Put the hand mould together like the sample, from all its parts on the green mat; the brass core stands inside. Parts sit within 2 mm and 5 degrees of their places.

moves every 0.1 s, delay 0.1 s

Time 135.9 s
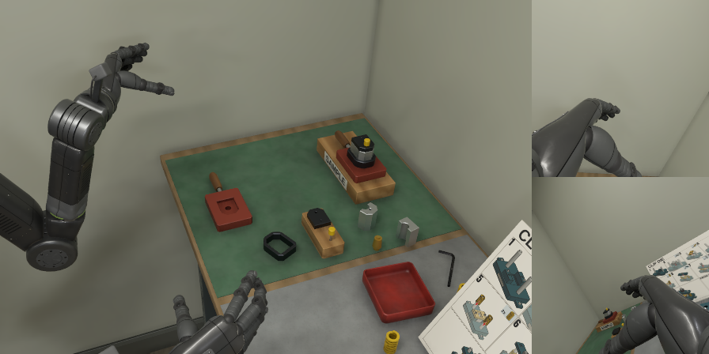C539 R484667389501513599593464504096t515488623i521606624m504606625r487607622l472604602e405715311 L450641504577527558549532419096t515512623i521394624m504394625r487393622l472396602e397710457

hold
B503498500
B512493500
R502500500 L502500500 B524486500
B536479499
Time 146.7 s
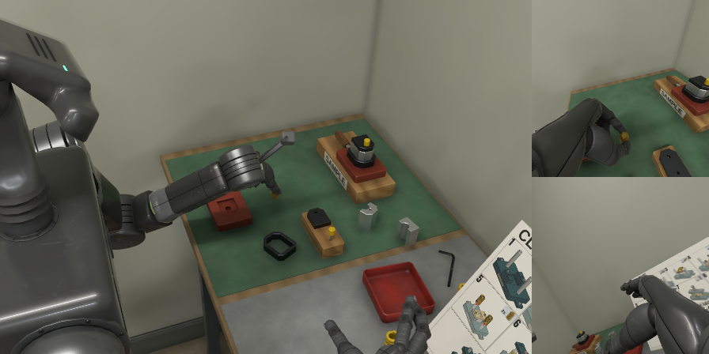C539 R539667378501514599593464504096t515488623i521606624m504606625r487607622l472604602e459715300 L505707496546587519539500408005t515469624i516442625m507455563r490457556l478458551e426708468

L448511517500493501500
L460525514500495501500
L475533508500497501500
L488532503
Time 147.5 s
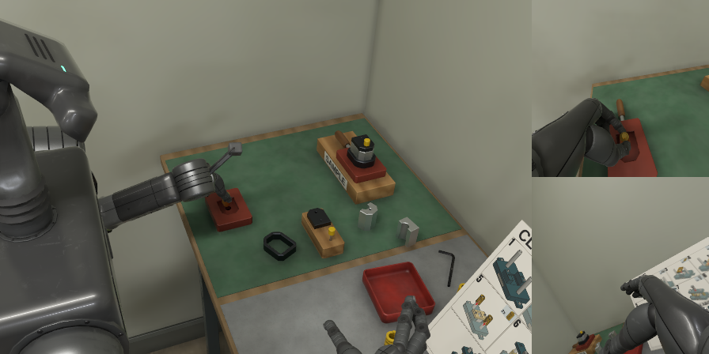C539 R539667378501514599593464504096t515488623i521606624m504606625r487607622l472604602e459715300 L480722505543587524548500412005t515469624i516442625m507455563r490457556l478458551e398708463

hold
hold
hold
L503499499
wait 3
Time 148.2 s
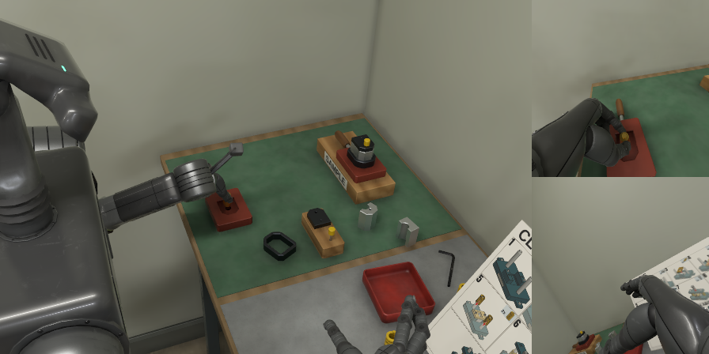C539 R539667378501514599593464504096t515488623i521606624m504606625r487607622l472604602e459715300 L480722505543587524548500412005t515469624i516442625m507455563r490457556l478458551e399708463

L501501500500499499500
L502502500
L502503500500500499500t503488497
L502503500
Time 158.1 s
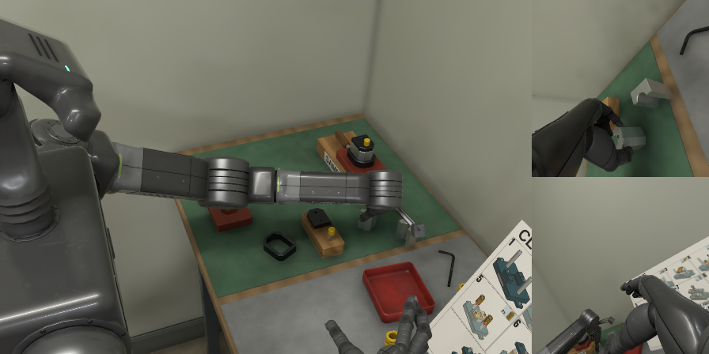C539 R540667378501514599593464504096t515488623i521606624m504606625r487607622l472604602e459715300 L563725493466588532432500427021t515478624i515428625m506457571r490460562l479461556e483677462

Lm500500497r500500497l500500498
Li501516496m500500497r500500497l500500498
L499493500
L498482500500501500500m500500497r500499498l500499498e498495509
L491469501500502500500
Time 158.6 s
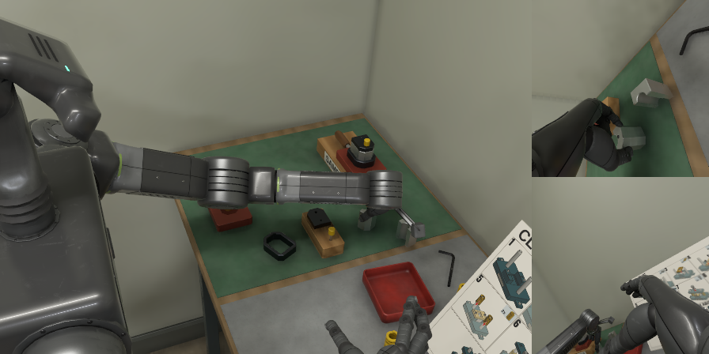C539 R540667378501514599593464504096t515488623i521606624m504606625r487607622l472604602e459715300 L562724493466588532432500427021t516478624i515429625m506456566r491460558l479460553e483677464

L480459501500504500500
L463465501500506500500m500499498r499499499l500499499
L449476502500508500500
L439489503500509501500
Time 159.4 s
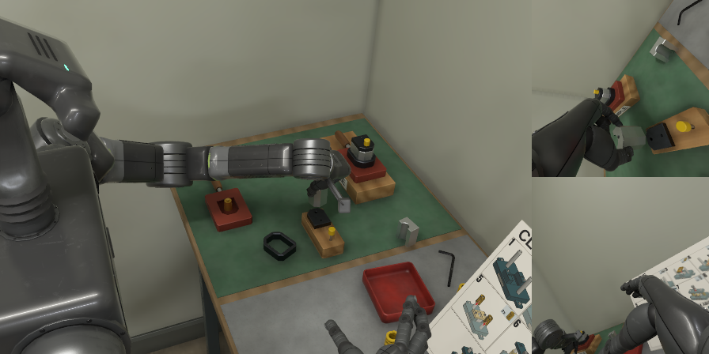C539 R539667378501514599593464504096t515488623i521606624m504606625r487607622l472604602e459715300 L527709496474588539418501443021t516478624i515429625m506455562r490458556l478458551e444685491

L437497503500510501500e431485526
L438497504500509501500
L437496504500509500500
L441500503500509500500t499484496r500499500
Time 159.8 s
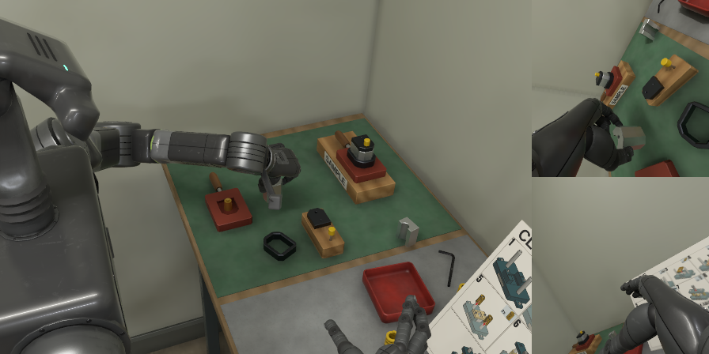C539 R539667378501514599593464504096t515488623i521606624m504606625r487607622l472604602e459715300 L505709498479588542411501454021t516478624i515429625m506455562r490458556l478458551e423679499

L449509502500509501500
L465517500499506501500
L483521499499503501500
L496517499
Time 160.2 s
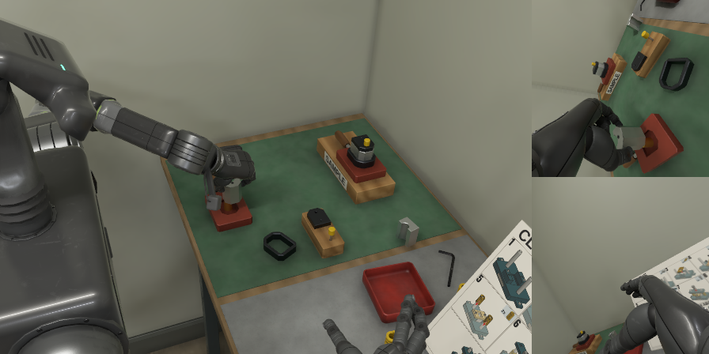C539 R539667378501514599593464504096t515488623i521606624m504606625r487607622l472604602e459715300 L484712500484588544406501465021t515478624i515429625m506455562r490457556l478458551e400657505

L501509500
hold
hold
hold
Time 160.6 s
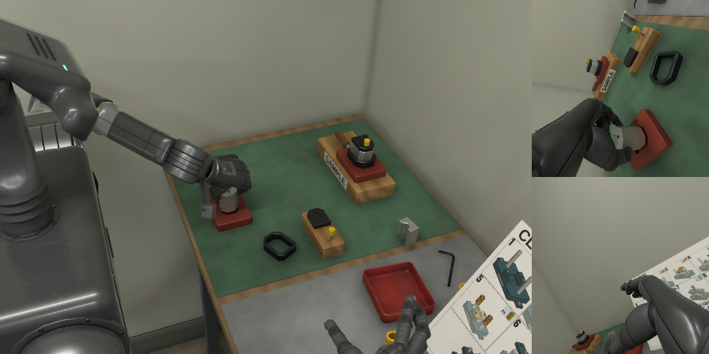C539 R539667378501514599593464504096t515488623i521606624m504606625r487607622l472604602e459715300 L483717500484589544406500465021t515478624i515429625m506455562r490457556l478458551e399657505

hold
hold
L502498499
L503498499
hold
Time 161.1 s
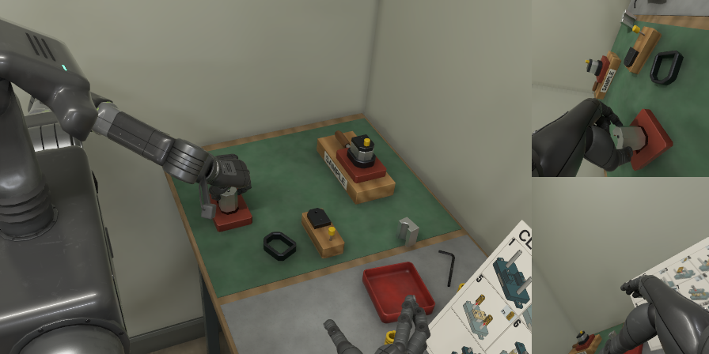C539 R539667378501514599593464504096t515488623i521606624m504606625r487607622l472604602e459715300 L483717500484589544406500465021t515478624i515429625m506455562r490457556l478458551e399658505

hold
hold
L500499500
L500500502499500500500
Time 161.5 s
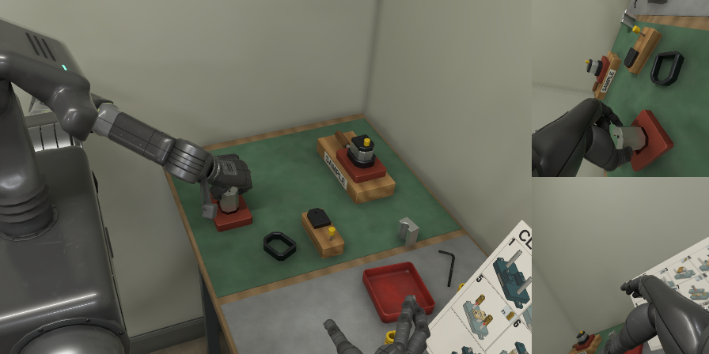C539 R539667378501514599593464504096t515488623i521606624m504606625r487607622l472604602e459715300 L483717500484589544406500465021t515478624i515428625m506455562r490457556l478458551e399658505

L500501503499500499500
L500501503499500499500
L500502501
L500502500
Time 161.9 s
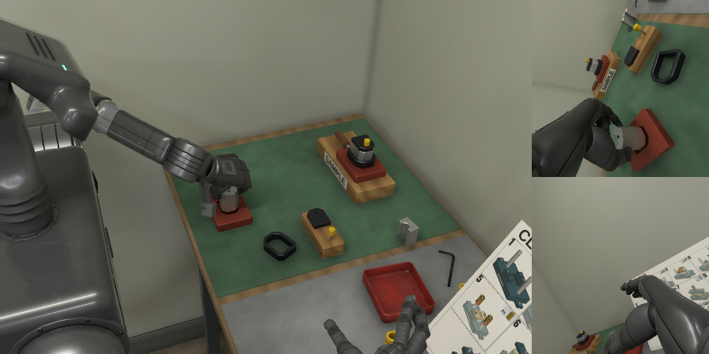C539 R539667378501514599593464504096t515488623i521606624m504606625r487607622l472604602e459715300 L483718501485589542406500465021t515478624i515428625m506455562r490457556l478458551e398655505

L501503499
L501503499
L501503499
L501502499
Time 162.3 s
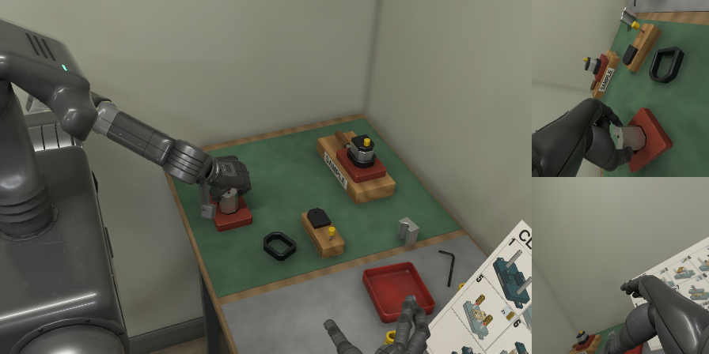C539 R539667378501514599593464504096t515488623i521606624m504606625r487607622l472604602e459715300 L483720501485589542406500465021t515478624i515428625m506455562r490457556l478458551e398656505

L501502499
L501502498
L501501498
hold
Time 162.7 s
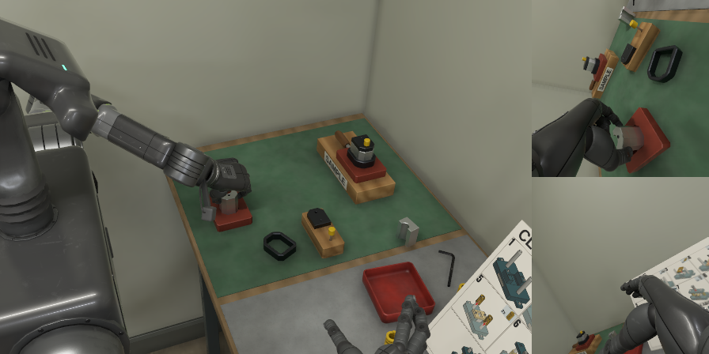C539 R539667378501514599593464504096t515488623i521606624m504606625r487607622l472604602e459715300 L483722501485589542406500465021t515478624i515428625m506455562r490457556l478458551e398658505

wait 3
L501499499
hold
hold
L500500499t500488498i502512498
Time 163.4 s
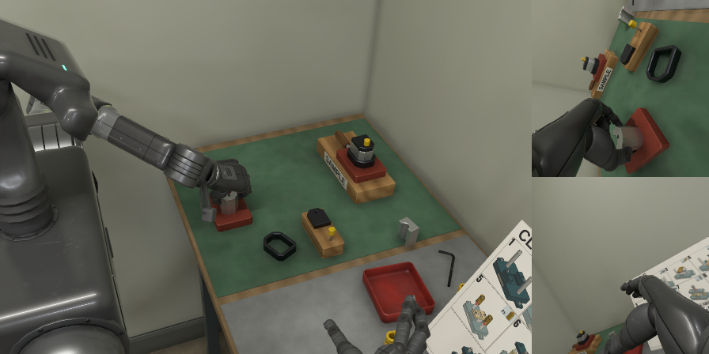C539 R539667378501514599593464504096t515488623i521606624m504606625r487607622l472604602e459715300 L483722501485589542406500465021t514478624i515428625m506455562r490457556l478458551e398658505

Lt500496499i501504499
L501499499t500501500i500499500
Lt500502500i500499500
Lt500502500i500499500
Lt500502500i500498500
Lt500506500i500495500m500501502r500501501l500501501
Lt500511500i500490500m500501505r500502504l500500503
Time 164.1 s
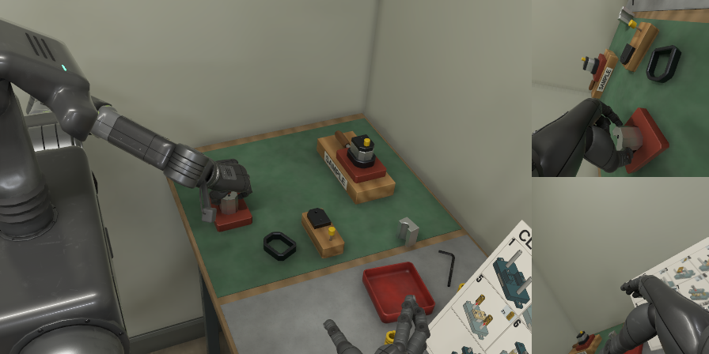C539 R539667378501514599593464504096t515488623i521606624m504606625r487607622l472604602e459715300 L483722501485589542406500465028t514482624i515424625m506455563r490457557l478458551e398658505

Lt501515500i500485500m500501506r500501503l500501504
Li500489500m500500506r500501506l501502506
Lm500500506r500501505
Lt500502500m500501505r500501505l500500502
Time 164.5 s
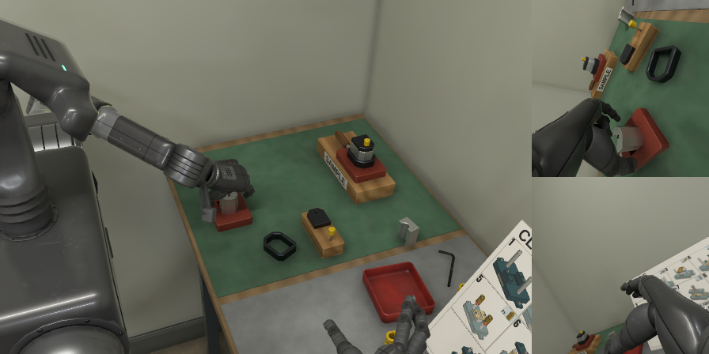C539 R539667378501514599593464504096t515488623i521606624m504606625r487607622l472604602e459715300 L483722501485589542406500465048t515496624i515410625m506456570r490459562l478460557e398658505

Lr500500502l500500502
Lr500500502
Lm500500501
Ll501501501
L500496499
L500488499
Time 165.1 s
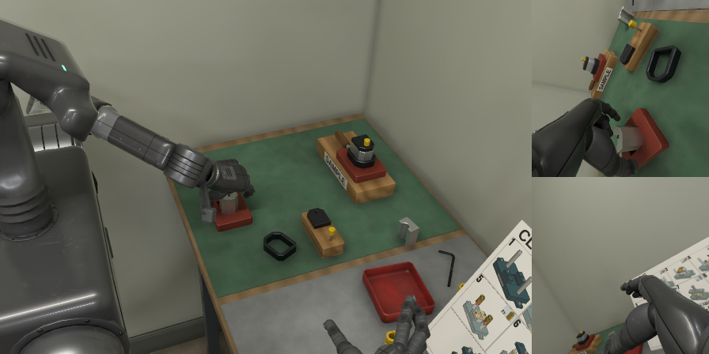C539 R539667378501514599593464504096t515488623i521606624m504606625r487607622l472604602e459715300 L483722501485589542406500465049t515497624i515410625m506457574r490460566l479461560e398658505

L503479499500501500500
L516475496500506500500
L531478492500513501500
L546487489500519501500
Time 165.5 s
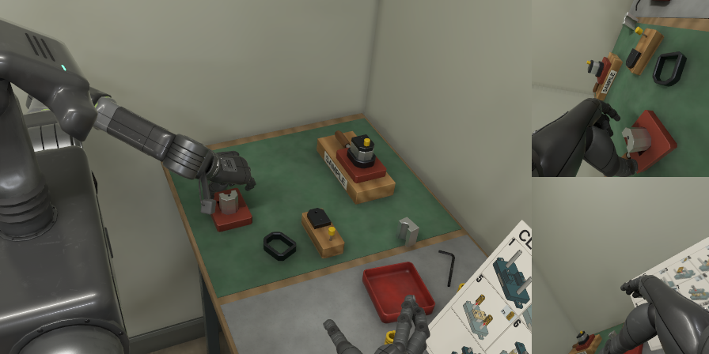C539 R539667378501514599593464504096t515488623i521606624m504606625r487607622l472604602e459715300 L485715500486589543405501469049t515497624i515410625m506457574r490460566l479461560e399655506

L555495487500523500500
L559499486501525500500
L559499486501526500500
L559499486501526499500
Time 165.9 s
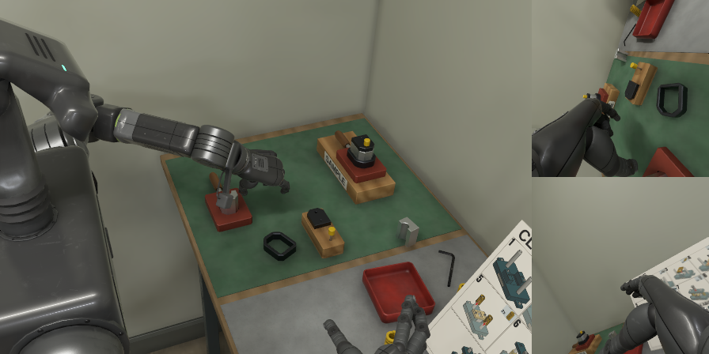C539 R539667378501514599593464504096t515488623i521606624m504606625r487607622l472604602e459715300 L509712495501589546400499503049t515497624i515410625m506457574r490460566l479461560e414672502

L558500487501526499500
L558500487501525499500
L558500487500525499500
L558500487500526499500
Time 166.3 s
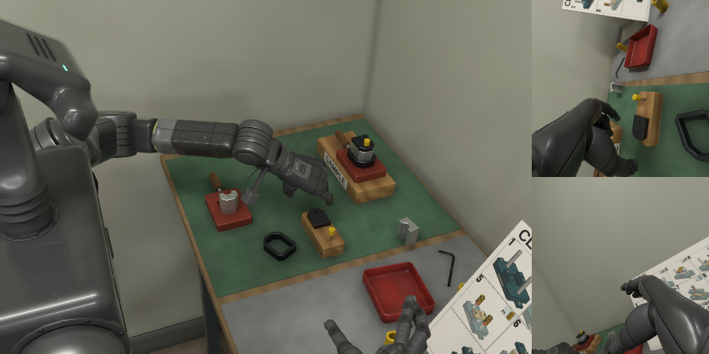C539 R539667378501514599593464504096t515488623i521606624m504606625r487607622l472604602e459715300 L534712489517588544408499538049t515497624i515410625m506457574r490460566l479461560e432677499

L558500488500526499500
L558500488500525499500
L558500488500525499500
L554500489501524499500
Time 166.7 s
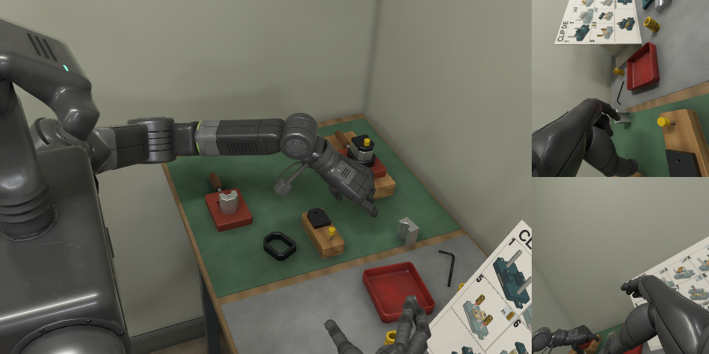C539 R539667378501514599593464504096t515488623i521606624m504606625r487607622l472604602e459715300 L555712484530588536425499566049t515497624i515410625m506457574r490460566l479461560e448677495

L547501490501521499500
L533507493500515499500
L519512495500509499500
L507510499
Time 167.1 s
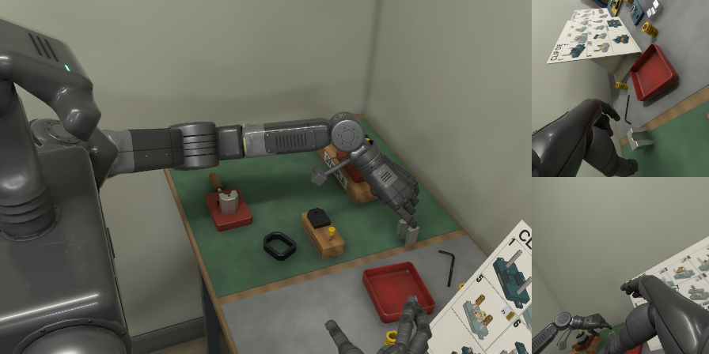C539 R540667378501514599593464504096t515488623i521606624m504606625r487607622l472604602e459715300 L576714479541588525448500586049t515497624i515410625m506457574r490460566l479461560e470673483

hold
L499499500
L499499499500500500500
hold
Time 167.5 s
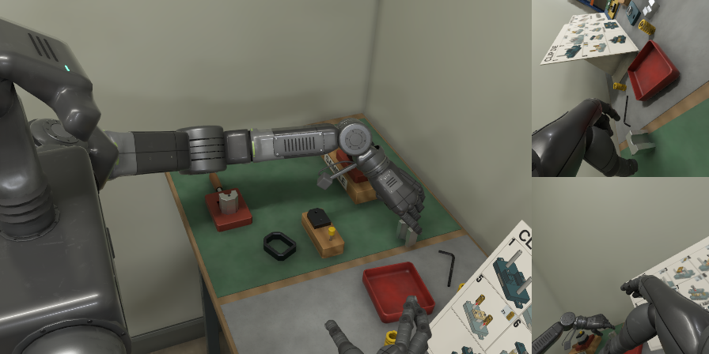C539 R539667378501514599593464504096t515488623i521606624m504606625r487607622l472604602e459715300 L577716478542588525450500586049t515497624i515410625m506457574r490460566l479461560e471673482

hold
L499499500
hold
L498499501
L498498501
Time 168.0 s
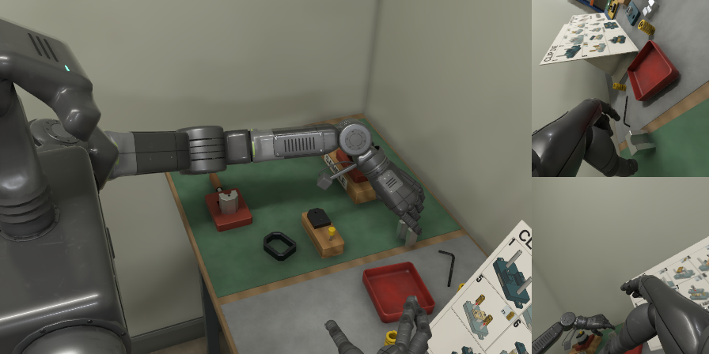C539 R540667378501514599593464504096t515488623i521606624m504606625r487607622l472604602e459715300 L577716478541588524450500586049t515497624i515410625m506457574r490460566l479461560e471673482

hold
hold
hold
L501504501t500495500i500505500
L503509503
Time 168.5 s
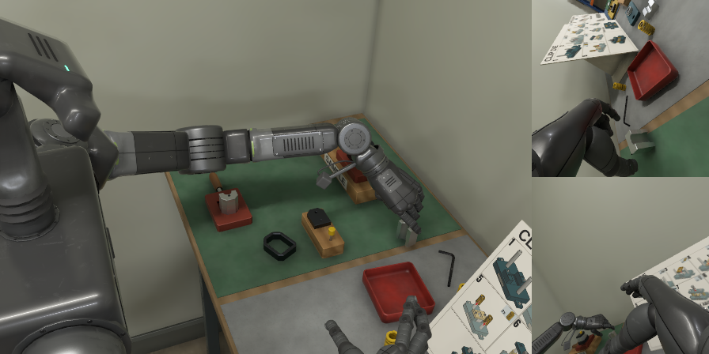C539 R539667378501514599593464504096t515488623i521606624m504606625r487607622l472604602e459715300 L577716479542588524450500586047t515496624i515411625m506457574r490460566l479461560e471673482

L505512504t500495500i500505500
L506512504t500496500i500505500
L506513503t500496500i500505500
L506512503t500496500i500505500
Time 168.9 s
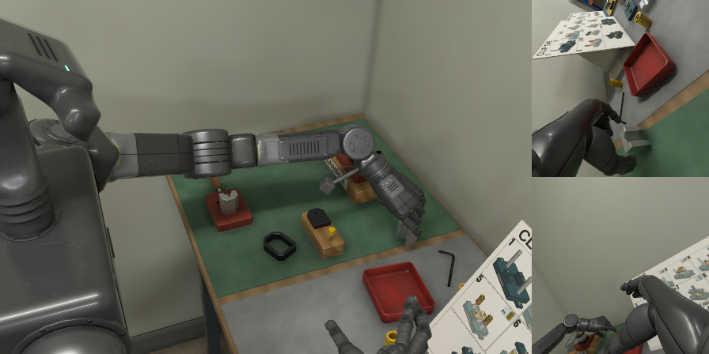C539 R540667378501514599593464504096t515488623i521606624m504606625r487607622l472604602e459715300 L580722481541588524450500586038t515490624i515418625m506457574r490460566l479461560e475673478

L505510503t500496500i500505500
L503507502t500497500i500505500
L501504501t500496500i500505500
Lt500496500i500505500
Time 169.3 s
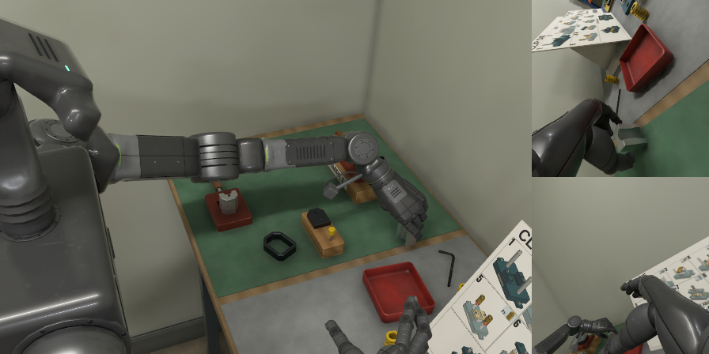C539 R540667378501514599593464504096t515488623i521606624m504606625r487607622l472604602e459715300 L581726481541588524450500586030t515486624i515424625m506457574r490460566l479461560e478672475

Lt500496500i500505500
Lt500496500i500505500
Lt500496500i500501500
Lt500496500
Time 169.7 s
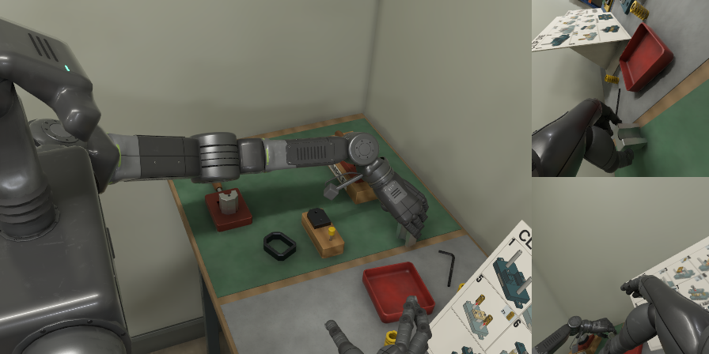C539 R540667378501514599593464504096t515488623i521606624m504606625r487607622l472604602e459715300 L582726481542588524450500586024t515481624i515428626m506457574r490460566l479461560e478672475

Lt500495500
Lt500497499i500506499l500500499
Lt501492499i502513498m500500497r500500497l500500498
Lt501486497i502518496l500500497
Lt501485497m500500497r500500497
Lt501484497i502517496m500500497r500500497l501499497
L499493500m500500497r500500497
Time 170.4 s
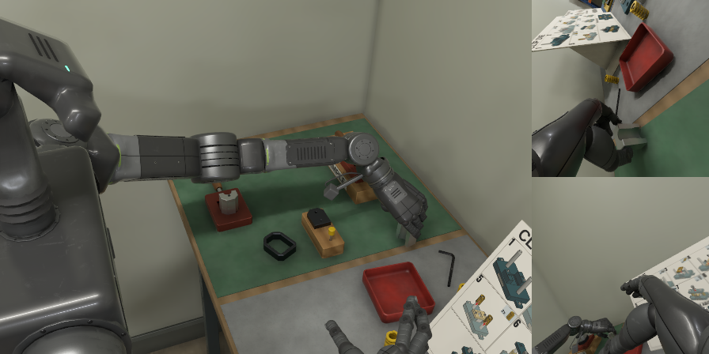C539 R540667378501514599593464504096t515488623i521606624m504606625r487607622l472604602e459715300 L582726481541588524450500586021t515479624i515429625m507457571r490460563l479461557e478672475

L498482500m500500497r500500497l501499498
L495467501500499499500m500500497r500500497l500500498
L489455502500496499500
L477453505500491500500t501483496m500500497r500499497l500500498
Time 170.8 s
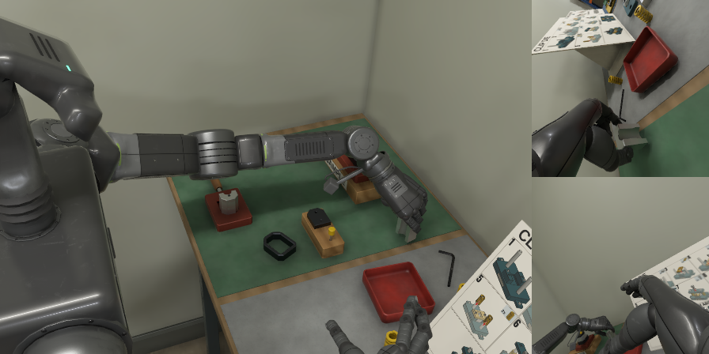C539 R540667378501514599593464504096t515488623i521606624m504606625r487607622l472604602e459715300 L580717482541588525449500586021t515479624i515430625m507457567r491460559l479460554e474671480

L464458508500486500500e459496536
L452471510500482500500e449498537
L446482511499479500500m500499498r499499499l500499499
L444492511499478500500
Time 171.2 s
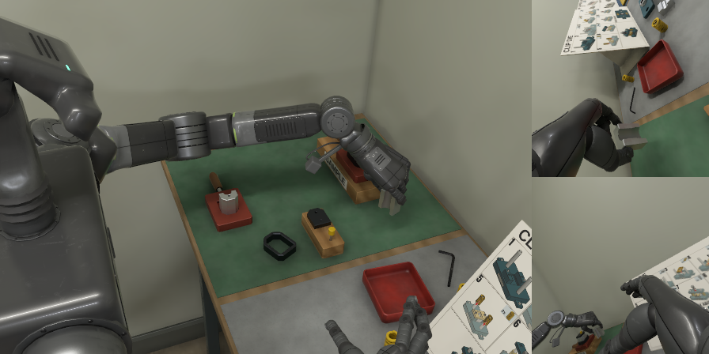C539 R539667378501514599593464504096t515488623i521606624m504606625r487607622l472604602e459715300 L565703486535587534432499573021t516479624i515430626m507457564r491459557l479460552e454671495

L443495512499477500500
L443496512500477500500m500499499r500499499l500499499
L444497513500477500500
L444497513500477500500
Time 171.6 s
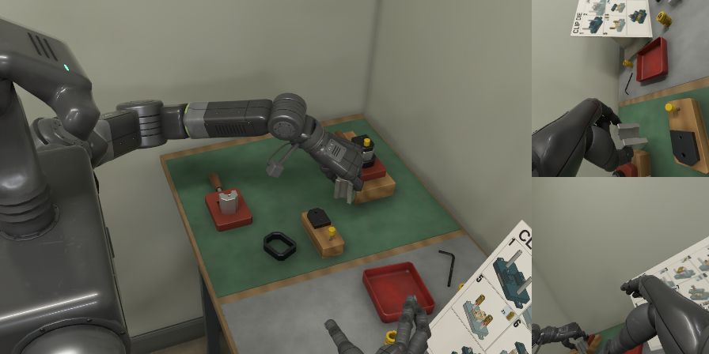C539 R539667378501514599593464504096t515488623i521606624m504606625r487607622l472604602e459715300 L541702493523587543412500547022t516479624i515430626m507455563r490458556l478458551e432669503

L444497513500477500500
L444497514500477500500
L443497515500476501500
L443497515500476501500
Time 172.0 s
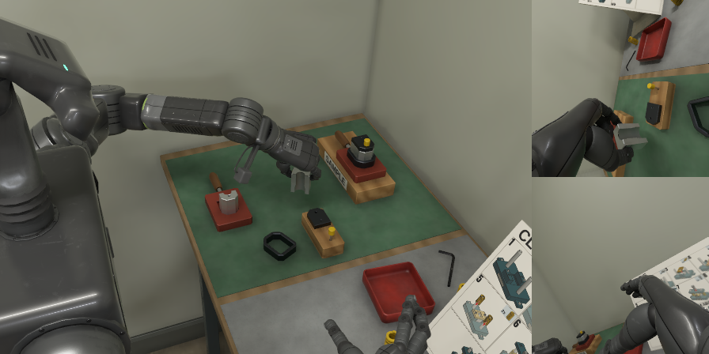C539 R539667378501514599593464504096t515488623i521606624m504606625r487607622l472604602e459715300 L517701499509588547401501517022t516479624i515430626m507455562r490458556l478458551e413661507

L444497514500477501500
L445500514500477501500
L446505515500477501500
L454517513500480501500
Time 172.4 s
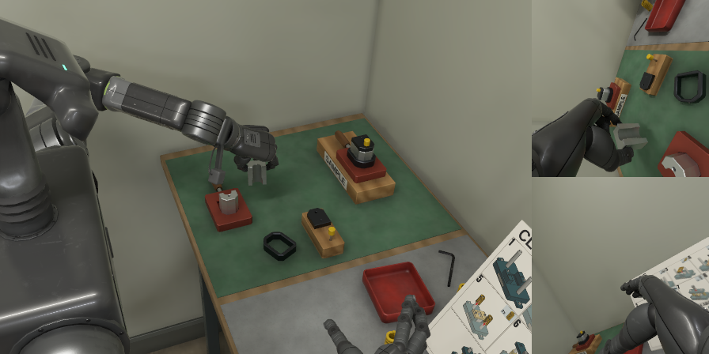C539 R539667378501514599593464504096t515488623i521606624m504606625r487607622l472604602e459715300 L493702505493588547401501484022t516479624i515430626m507455562r490458556l478458551e399642508

L467530509500486500500
L481535505500492500500
L492531503500496501500
L499520500
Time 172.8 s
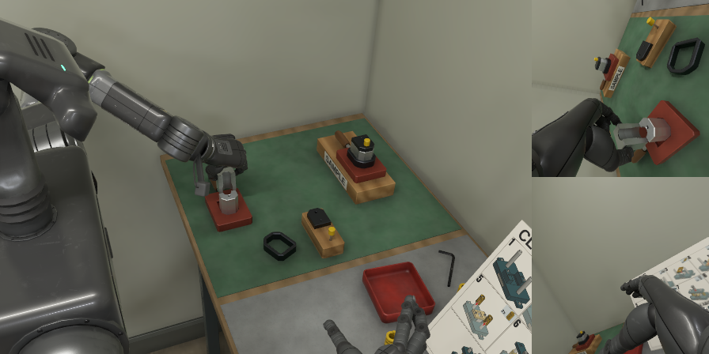C539 R539667378501514599593464504096t515488623i521606624m504606625r487607622l472604602e459715300 L480714509485588545406501467022t516479624i515430626m507455562r490458556l478458551e398640508

hold
L501500499
hold
hold
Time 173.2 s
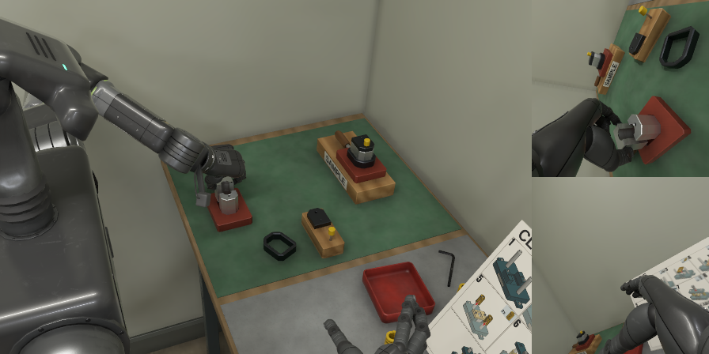C539 R539667378501514599593464504096t515488623i521606624m504606625r487607622l472604602e459715300 L480718509484588545406500467022t516479624i515430626m507455562r490458556l478458551e398642508

hold
hold
L503499499
hold
hold
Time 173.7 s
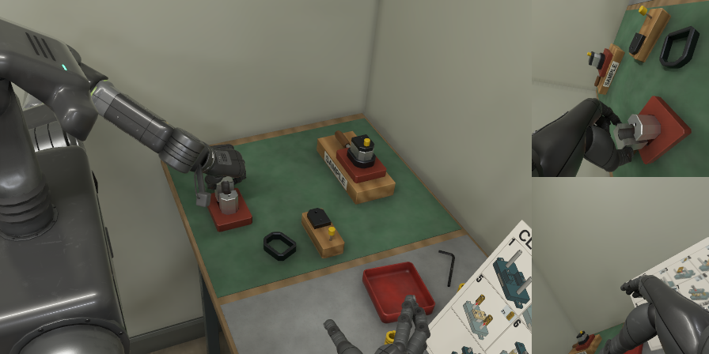C539 R539667378501514599593464504096t515488623i521606624m504606625r487607622l472604602e459715300 L480718509484588545406500467022t516479624i515430626m507455562r490458556l478458551e398643508

Lt499484497r500499500
hold
hold
L501499497501500500500
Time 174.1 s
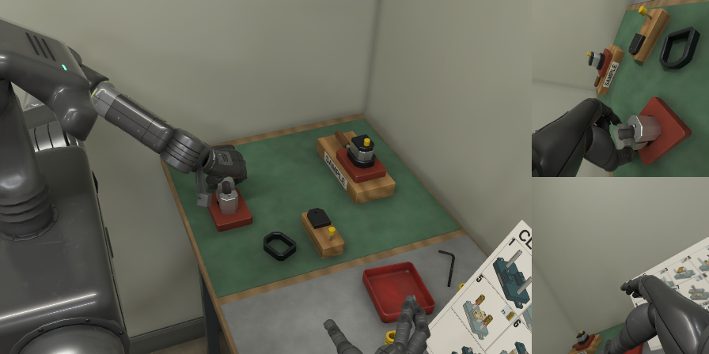C539 R539667378501514599593464504096t515488623i521606624m504606625r487607622l472604602e459715300 L481718509484588545406500467022t515479625i515430626m507455562r490457556l478458551e398643508

L502500496
L502501494501501500500
L502501495
L502501496
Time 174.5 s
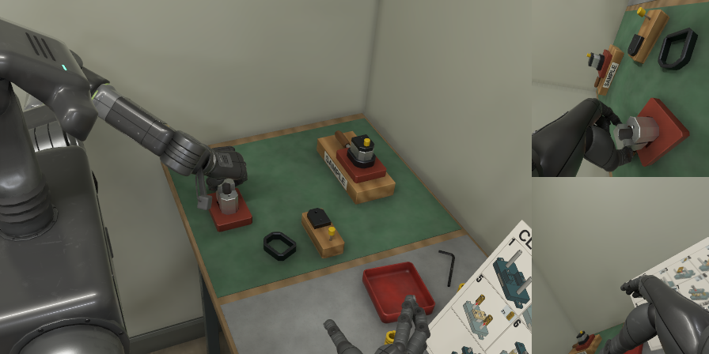C539 R539667378501514599593464504096t515488623i521606624m504606625r487607622l472604602e459715300 L481718508485587546405501467022t515479625i515430626m507455562r490457556l478458551e399645507

L502502498
L501503499
L500503499
L501503499
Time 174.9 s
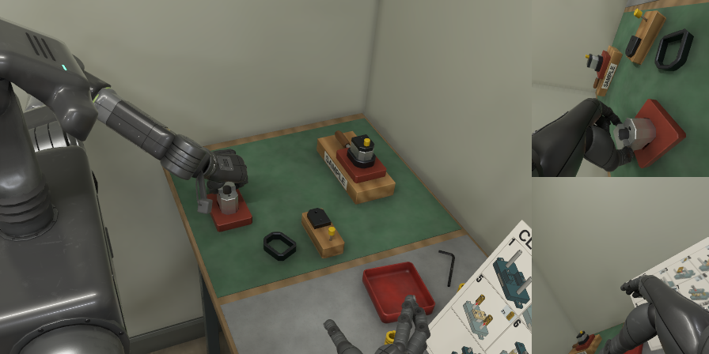C539 R539667378501514599593464504096t515488623i521606624m504606625r487607622l472604602e459715300 L481720508485587546405501467022t515479625i515430626m507455562r490457556l478458551e399646507

L501503499t501483496
L501503500
L501502500
hold
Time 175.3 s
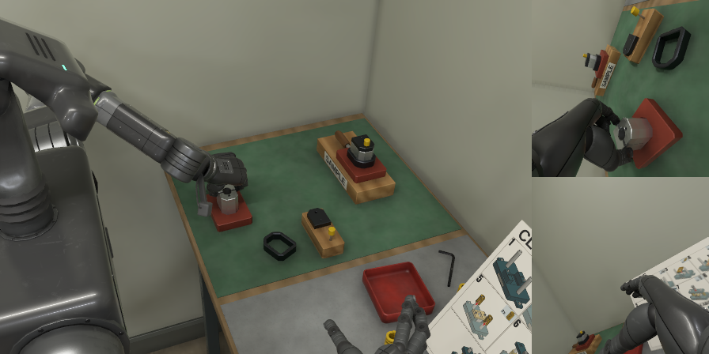C539 R539667378501514599593464504096t515488623i521606624m504606625r487607622l472604602e459715300 L481722508484587546405500467022t515479624i515430626m507455562r490457556l478458551e399648507

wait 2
Lt500492498i501508498
Lt500499500i500500501
Lt500501500i500499500
Lt500501500i500499500
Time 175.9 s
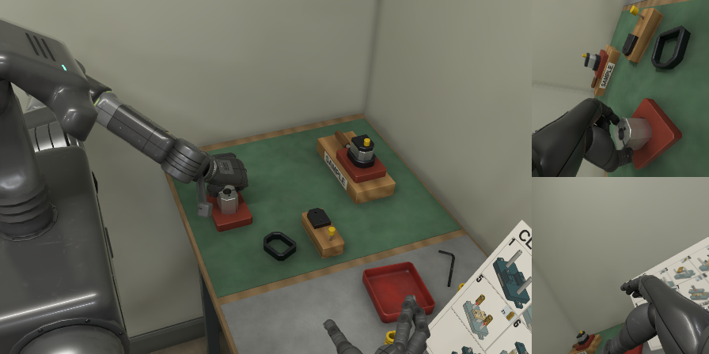C539 R539667378501514599593464504096t515488623i521606624m504606625r487607622l472604602e459715300 L481722508485587546405501467024t515480624i515428626m507455562r490457556l478458551e399648507

Lt500502500i500498499
Lt500503500i500498500
Lt500508500i500491500m500501504r500501504l500501503
L501500499t500512500i500487500m500502507
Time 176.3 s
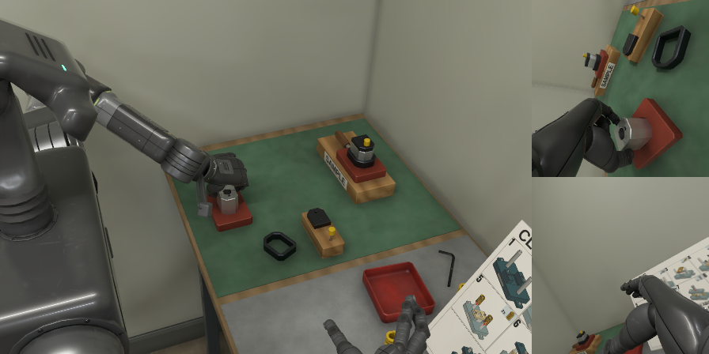C539 R539667378501514599593464504096t515488623i521606624m504606625r487607622l472604602e459715300 L481722508485587546405501467027t515482624i515426625m507455562r490457556l478458551e399648507

Lt500515500i500484500m500501508r500503504l501502506
Lt500515500i500485500m500500506r500501505l500501503
Lt500509500m500500505r500501505l500500503
Lr500500504l500500502
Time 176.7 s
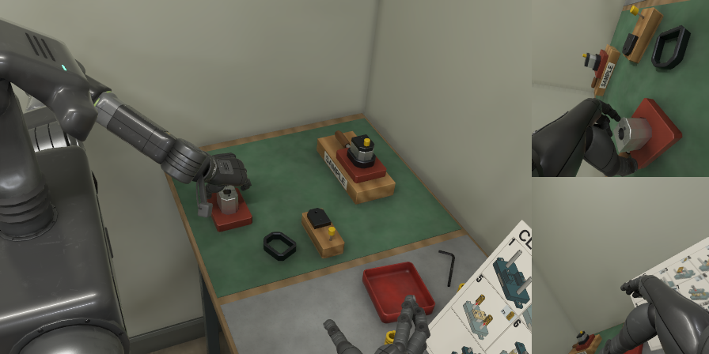C539 R539667378501514599593464504096t515488623i521606624m504606625r487607622l472604602e459715300 L481722508485587546405501467051t515498625i515408626m507456571r490460561l478460556e399648507

hold
Lr500500501
Ll500500501
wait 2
L501498499
L501493499l501501501
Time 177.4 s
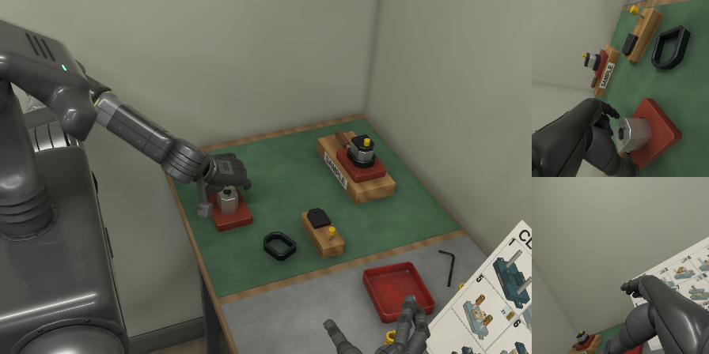C539 R539667378501514599593464504096t515488623i521606624m504606625r487607622l472604602e459715300 L481722508485587546405501467057t515503625i515404626m507457574r490460566l478460559e399648507

L501484500
L503477497498503500500
L508474491494509499500
L515479486490516498500
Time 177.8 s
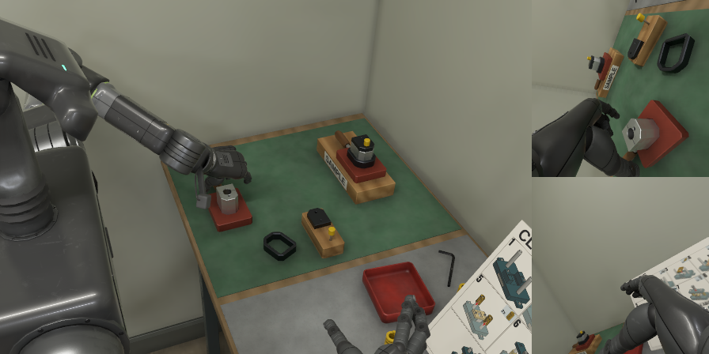C539 R539667378501514599593464504096t515488623i521606624m504606625r487607622l472604602e459715300 L482714506487589544404500473057t515503625i515404626m507457574r490460566l479461560e398640508

L520490483487521498500
L522497481485523499500
L524499480484524499500
L525499481484524500500
